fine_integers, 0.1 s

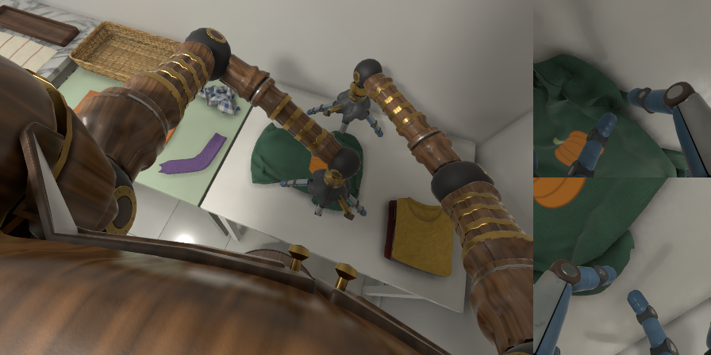R 778 -39 66, 4 0 -100, 100 0 4, 28, tips 0 -24 179, 146 0 158, 0 24 179, -146 0 158. L 435 -49 68, 0 0 -100, -100 -1 0, 29, tips 0 24 179, 146 0 157, 0 -24 179, -146 0 158. Base. Camera 94 22 915, 38 15 -91, 37 -93 0
77769,-3863,6604,21941,22001,454,2841,0,-2411,17870,14592,-5,15755,-8,2391,17864,-14574,2,15761,43515,-4875,6791,22262,-22136,-77,2872,0,2441,17883,14617,-6,15724,-9,-2391,17862,-14568,0,15765,0,0,0

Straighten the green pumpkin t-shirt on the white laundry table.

77451,-3348,4830,22067,22129,242,2851,0,-2342,17870,14575,-6,15769,-8,2400,17863,-14582,2,15752,43535,-5262,4968,22228,-22247,-37,2886,0,2432,17882,14630,-6,15707,-9,-2379,17865,-14599,1,15737,1,-4,-2
